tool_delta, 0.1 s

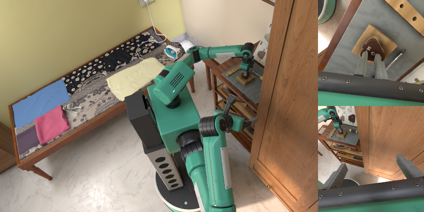R 134 842 536, 56 62 54, 77 -17 -61, 110. L 310 1294 1156, 1 100 1, 57 -1 82, 15. Base. Camera 1391, -18 78 59, 97 23 0

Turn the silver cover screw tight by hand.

R500501500 L506502503501501496500 B500500500
